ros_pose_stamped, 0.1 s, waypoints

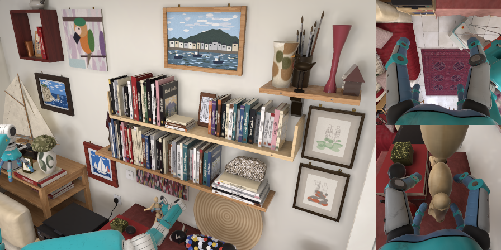R 642 -429 209, 57 57 -59, 21 -79 -57, 82, tips 0 -49 123, 46 0 123, 0 47 123, -44 0 123. L 457 282 735, 0 0 -100, 0 -100 0, 126, tips 0 73 123, 73 0 123, 0 -73 123, -73 0 123. Camera -906 -246 1450, 90 -23 -36, -24 -97 0
right_pose: {position: {x: 0.6418, y: -0.4293, z: 0.2088}, orientation: {x: -0.891, y: -0.003, z: -0.321, w: 0.321}}
right_gripper: {position: 0.0824}
right_thumb: {thumb_x: 0.0000, thumb_y: -0.0493, thumb_z: 0.1232}
right_index: {index_x: 0.0464, index_y: 0.0000, index_z: 0.1231}
right_middle: {middle_x: 0.0000, middle_y: 0.0465, middle_z: 0.1231}
right_ring: {ring_x: -0.0439, ring_y: 0.0000, ring_z: 0.1228}
left_pose: {position: {x: 0.4572, y: 0.2824, z: 0.7355}, orientation: {x: 1.000, y: 0.000, z: 0.000, w: 0.000}}
left_gripper: {position: 0.1261}
left_thumb: {thumb_x: 0.0000, thumb_y: 0.0727, thumb_z: 0.1231}
left_index: {index_x: 0.0728, index_y: 0.0000, index_z: 0.1231}
left_middle: {middle_x: 0.0000, middle_y: -0.0728, middle_z: 0.1231}
left_ring: {ring_x: -0.0728, ring_y: 0.0000, ring_z: 0.1231}

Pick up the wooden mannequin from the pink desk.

right_pose: {position: {x: 0.6418, y: -0.4301, z: 0.2088}, orientation: {x: -0.891, y: -0.003, z: -0.321, w: 0.321}}
right_gripper: {position: 0.0705}
right_thumb: {thumb_x: 0.0000, thumb_y: -0.0437, thumb_z: 0.1232}
right_index: {index_x: 0.0393, index_y: 0.0000, index_z: 0.1231}
right_middle: {middle_x: 0.0000, middle_y: 0.0395, middle_z: 0.1231}
right_ring: {ring_x: -0.0369, ring_y: 0.0000, ring_z: 0.1228}
left_pose: {position: {x: 0.4571, y: 0.2824, z: 0.7357}, orientation: {x: 1.000, y: 0.000, z: 0.000, w: 0.000}}
